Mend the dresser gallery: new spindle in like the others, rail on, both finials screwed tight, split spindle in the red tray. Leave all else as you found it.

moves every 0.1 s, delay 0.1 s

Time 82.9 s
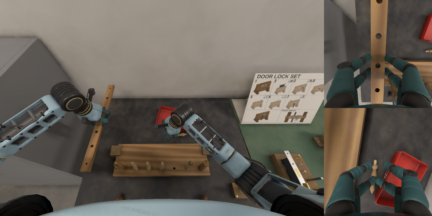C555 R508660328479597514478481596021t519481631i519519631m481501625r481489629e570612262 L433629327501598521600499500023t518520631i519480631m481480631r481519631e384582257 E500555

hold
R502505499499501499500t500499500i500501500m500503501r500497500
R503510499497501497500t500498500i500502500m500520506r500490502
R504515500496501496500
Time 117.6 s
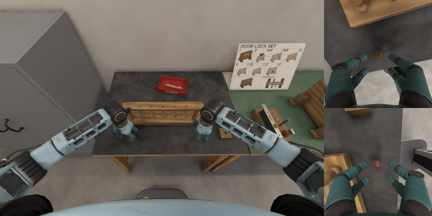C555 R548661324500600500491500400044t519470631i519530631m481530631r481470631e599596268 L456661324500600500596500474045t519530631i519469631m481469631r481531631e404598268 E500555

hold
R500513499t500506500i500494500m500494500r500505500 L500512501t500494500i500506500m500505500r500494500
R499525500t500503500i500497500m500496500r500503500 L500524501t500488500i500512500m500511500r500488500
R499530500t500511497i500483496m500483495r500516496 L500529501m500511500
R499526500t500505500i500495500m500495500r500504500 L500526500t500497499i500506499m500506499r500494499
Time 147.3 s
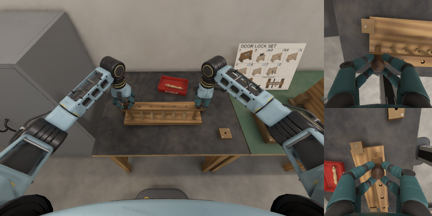C555 R548634354500600500518500402013t519485631i519515631m481513630r481490630e590581289 L456635354500600500594500535017t518516631i519484631m481483631r481517631e417590288 E500555

R500500499500469500500 L500500498500469501500
L500499499
Rr500501500
hold
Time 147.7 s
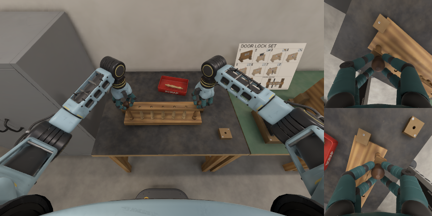C555 R548635354500600500543500410013t519485631i519515631m481513630r481490630e591580290 L456635354500600500581500559017t518516631i519484631m481483631r481517631e419591287 E500555

Rr500500499
Rt499504500i500496500m500498501r500503500 Lt500495500i500505500m500505500r500495500
R500499499500502500500r500503501 L500499499501502500500
R500499499500505500500i500496500m500497501r500502501 L500499499501505500500t500495500i500505500m500505500
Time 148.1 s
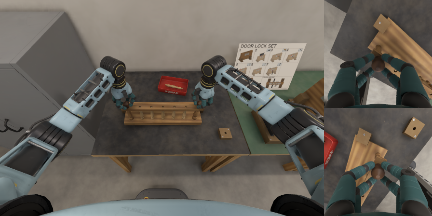C555 R548634354500600500543500410009t519488631i519513631m481512631r481491631e591580290 L456635354500600500581500558009t518512631i519487631m481487631r481513631e419591287 E500555

R500498499500511500500t500498500i500501500m500496500r500504500 L500499499500511500500t500494500i500505500m500505500r500495500
R500499498500519500500t500498500m500495500r500505500 L500499498500519500500t500500499i500505500m500505500r500495500
R501499498500533500500t500502500i500496499m500498499r500503499 L500499498500534500500t500498499i500502499m500502499r500499499
R501499498500547500500t500507498i500490497m500494497r500507497 L500499498500547500500t500496498i500506497m500506497r500494497
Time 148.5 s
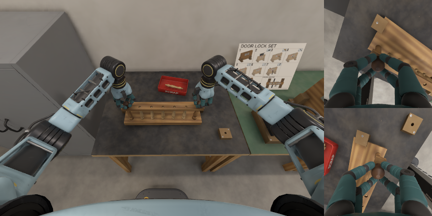C555 R548634354500600500527500404011t519486631i519513631m481509631r481493631e591580289 L456634354499600500590500543006t519511631i519489632m481490632r481511632e418590287 E500555

R501499499500560500500t500509497i500488495m500492495r500509495 L500499499500560500500t500492497i500510495m500509495r500490495e491487505
R501499499500568500500t500508497i500489495m500490495r500510495 L500499499500568500500t500491496i500513494m500512494r500487494
R501499499500573500500i500488495m500490495r500511494 L500499499500572500500
R501498498500575500500r500510495 L500498498500574500500
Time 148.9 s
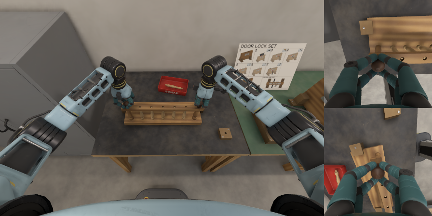C555 R548635354499600500452500413004t519490630i519510630m481507630r481495630e589583288 L456635353499600500595501468000t519507630i519492630m481493629r481508630e415587288 E500555

R501498498500575500500 L500498499500575500500
R501498498500575500500 L500498498499576500500m500509496
R501498498500576500500 L500498498499576500500
R501498498500576500500 L500498498499576500500
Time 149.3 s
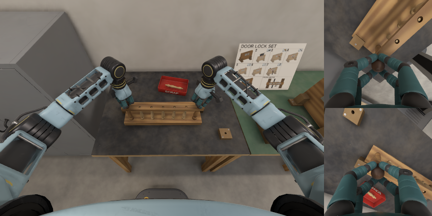C555 R548635354499600500403499475004t519490630i519510630m481507629r481495630e587587287 L456635353499600500542500409000t520507629i519492630m481493630r481508630e413584289 E500555

R501498497500576500500 L500498498500576500500e495486507
R500498497500576500500 L500498498500576500500
R500498497499576500500 L500498498500576500500
R500499497499576500500 L500498498499575500500
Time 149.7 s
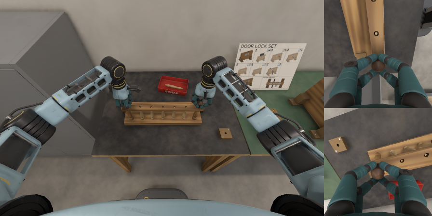C555 R548635353500600500410499544004t519490630i519510630m481507629r481495630e583591285 L456635353500600500472500404000t520507629i519492630m481493630r481508630e410580290 E500555

R500499497500575500500 L500498498499575500500
R499498497500575500500 L500498498500575500500
R499498497500575500500e485509498 L500498498500576500500
R499498497500576500500 L500498498500576500500
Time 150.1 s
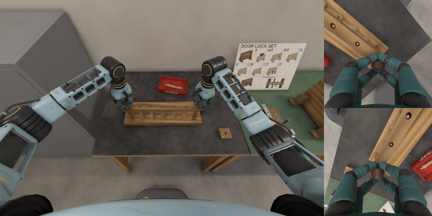C555 R548635354499600500470500595004t519490630i519510630m481507629r481495630e579594284 L456635353500600500411500454000t520507629i519492630m481493630r481508630e409578291 E500555

R499499497500576500500 L499498498500576500500
R499499498500576500500 L499498498500576500500
R499498498500576500500 L499498498500576500500e499489505
R498499498500576500500 L499498498500576501500
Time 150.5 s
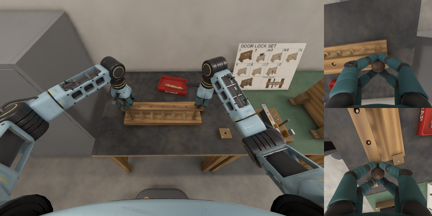C555 R548635353499600500549500587004t519490630i519510630m481507629r481495630e573598283 L456635353500600500406500533000t520507629i519492630m481493630r481508630e408575292 E500555

R498498498500575500500 L499498498500575500500
R499499498500575499500 L499498499500575500500
R499498499500575499500 L499499499500576500500
R499499499500576499500 L499498499500576500500
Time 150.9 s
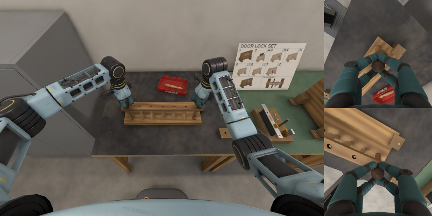C555 R548635353499600500597501525004t519490630i519509630m481507629r481495630e566601281 L456635353500600500459500591000t520507629i519492630m481493630r481508630e408572293 E500555

R499499499500576500500 L499498499500576500500
R499499499500572500500e476502499 L499499499500572500500
R499499499500553500500i501489495m500491496r501509495 L500498499500553500500
R499499499500531499500 L500498499501531500500
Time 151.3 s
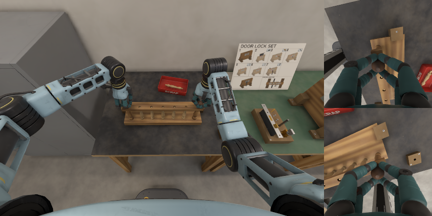C555 R548635354499600500585501447004t519490630i519509630m481507629r481495630e559602281 L456635354500600499537501593000t520507629i519492630m481493630r481508630e408571294 E500555

hold
hold
Lt499496499i500509497m500507497r500492497
Rt499506497i501489495r501508496 Lt499497499i500507497m500505498r500494498
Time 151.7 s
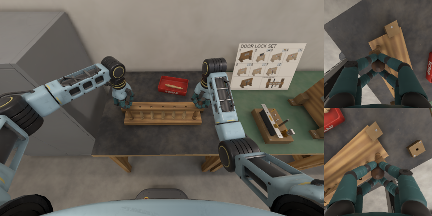C555 R548635354500600500581500441004t519490630i519509630m481507629r481495630e557602280 L456635354500600500544500590000t520507630i519492630m481493630r481508630e408571294 E500555

Rt499505498i501492496m500493497r501506497
R500498499500498500500t500502499i500497499m500498499r500502499 L500499499500498500500t499500500i500503498m500502499r500497499
R500498499500495500500t500499500i500501500m500501500r500499500 L500499499500496500500t499505500i500497499m500496500r500503500
R500498499500489500500t500496500i500503500m500503500r500497500 L500499499500489500500t499509501i500493501m500492501r500507501
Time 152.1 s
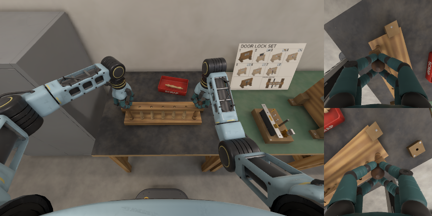C555 R548635354500600500582500443005t520489630i519511631m481508630r481494630e558602280 L456635354500600500542500591001t519508630i519491630m481492630r481509630e408571294 E500555

R500499499500481500500t500495500i500504500m500505500r500495500 L500499499500481500500t499509501i500492501m500491501r500508501
R500499499500467500500r500496500 L499499499500466500500t499507501i500493501m500492501r500508501e502500501
R500499499500453500500 L500499499500453500500t500502501r500504501
R501499499500440500500t500501500m500501500r500498500 L500499499500440500500i500499500m500499500r500501500
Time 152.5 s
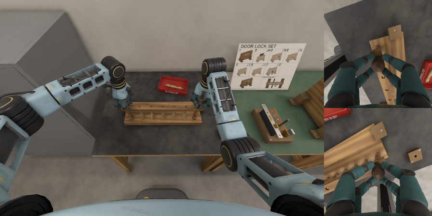C555 R548635354500600500597500477015t520485630i519515631m481513630r481490630e561602281 L456635354500600500506500600019t518517631i519483631m481482631r481517631e408571294 E500555

R501499499500432501500t500501500i500500499r500499500 L501499498500432500500t500499500m500501500
R501499499500428501500 L501499498500428500500i500501500r500499500
R501500499500426501500r500501500 L500500498500426500500
R501500499500425501500 L500500499500425500500e503506499
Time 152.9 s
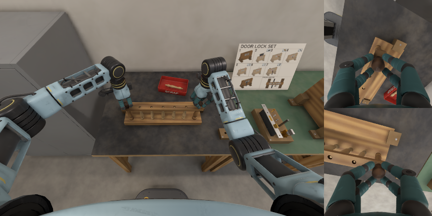C555 R548635354500600500586500551013t520486630i519515630m481513630r481489630e567600282 L456635354500600500435500576017t518516631i519483631m481484631r481517631e408573293 E500555

R501500499500425501500 L500500499500424500500
R500499499500425501500 L500499499500424500500
R500499499500424500500 L500499499500424500500
R500499499500424500500 L500499499500424500500
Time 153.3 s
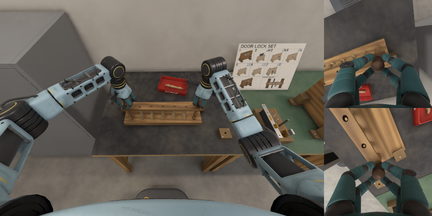C555 R548635354500600501522499598013t520486630i519515630m481513630r481489631e574597283 L456635354500600500400500505017t518516631i519484631m481484631r481516631e409575293 E500555

R500499499500424500500r500501499 L500500498500425500500
R500500499500425500500 L500500499500425500500e504506499
R500500499500425501500 L500500499501425500500
R500499499499425501500r500502499 L500499499501424500500
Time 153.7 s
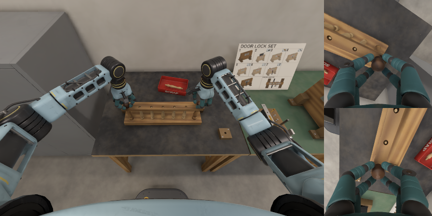C555 R548635354500600501453499588013t520486630i519515630m481513630r481488630e580594285 L456635354500600500421500439017t518516631i519484631m481484631r481516631e410578292 E500555

R500499499499424500500m500499500 L500499499501424500500
R500499498500424500500r500503499 L499500498500424500500
R500499498500424500500 L499499499500424500500
R500499498500425500500r500503499 L499500498500424500500
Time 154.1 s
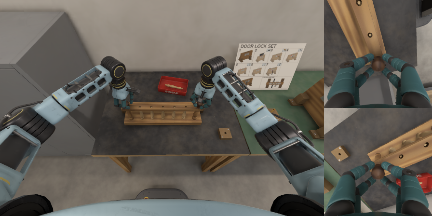C555 R548635354500600500401500517013t520486630i519515630m481512630r481489630e584590286 L456635354500600500501500400017t518516631i519484631m481484631r481516631e411581291 E500555

R500499498500425500500r500503499 L500499499501425500500e506509498
R500499499500425500500 L500500498501425500500
R500499498500424500500r500503499 L500499499501425500500
R500499498500424500500 L500499498501424500500
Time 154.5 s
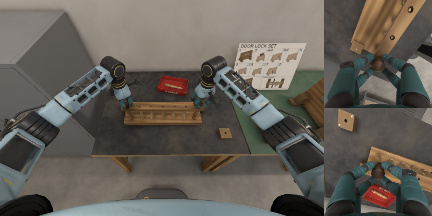C555 R548635354500600500414500449013t520486630i519515630m481512630r481489630e587586287 L456635354500600500565500424017t518516631i519484631m481484631r481516631e413584290 E500555

R500499498500424500500r500503499 L500499498500424500500
R500499498500425500500m500501500 L500499498500424500500
R500499498500425500500 L500499498500424500500e510510497
R500499498500425500500 L500500499501425500500
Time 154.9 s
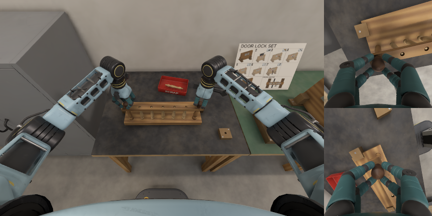C555 R548635354500600500488500401013t520486630i519515630m481513630r481490630e590582289 L456635354500600500600500506017t518516631i519484631m481484631r481516631e416588288 E500555

R501499499500428500500r500503499 L500500498500428501500
R501499499500447500500 L500500499500447501500
R500499499500469500500 L500499499500469501500
L500499499
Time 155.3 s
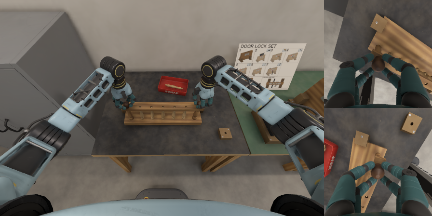C555 R548635354500600500540500408013t520486630i519515630m481513630r481491630e591580290 L456635354500600500583500556017t518516631i519484631m481484631r481516631e418591287 E500555

hold
hold
hold
R501500499500502501500t499503501i500497501m500498501r500503501 L500499498500502500500t500495500i500505500m500505500r500495500
R501500499500504501500r500502501 L500499499500505500500
